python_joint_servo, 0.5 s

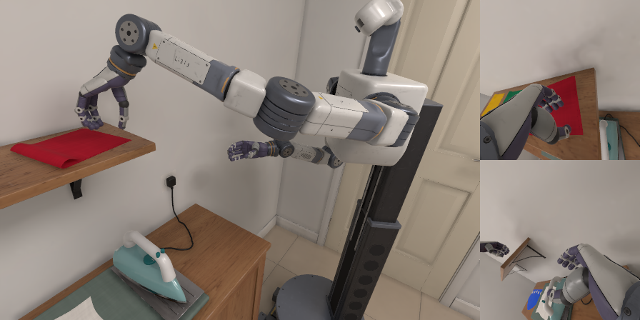R joints -11 12 -28 127 -10 -22 104, 465 1 337, 45 89 0, 89 -45 0, 57, tips 15 11 125, 21 83 125, 4 83 125, -12 84 121, -27 82 111. L joints 101 31 -77 47 73 -75 16, 764 308 537, 1 0 -100, -100 -2 -1, 41, tips 15 -19 124, 21 -75 125, 4 -75 125, -12 -76 122, -28 -78 109. Torso joints 856. Base. Camera 417 879 751, 4 -89 -45, -100 -7 5
right.servo_j([-0.192, 0.201, -0.489, 2.208, -0.173, -0.383, 1.814])
right.gripper.move(0.057)
right.move_thumb(0.015, 0.011, 0.125)
right.move_index(0.021, 0.083, 0.125)
right.move_middle(0.004, 0.083, 0.125)
right.move_ring(-0.012, 0.084, 0.121)
right.move_little(-0.027, 0.082, 0.111)
left.servo_j([1.767, 0.547, -1.336, 0.826, 1.278, -1.301, 0.285])
left.gripper.move(0.041)
left.move_thumb(0.015, -0.019, 0.124)
left.move_index(0.021, -0.075, 0.125)
left.move_middle(0.004, -0.075, 0.125)
left.move_ring(-0.012, -0.076, 0.122)
left.move_little(-0.028, -0.078, 0.109)
torso.move(0.856)
base.move(0.000, 0.000, 0.000)

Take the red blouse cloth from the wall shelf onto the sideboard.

right.servo_j([-0.189, 0.202, -0.489, 2.207, -0.172, -0.384, 1.814])
right.move_ring(-0.012, 0.083, 0.121)
right.move_little(-0.027, 0.085, 0.109)
left.servo_j([1.730, 0.541, -1.330, 0.794, 1.270, -1.258, 0.262])
left.move_ring(-0.012, -0.077, 0.122)
left.move_little(-0.027, -0.079, 0.109)
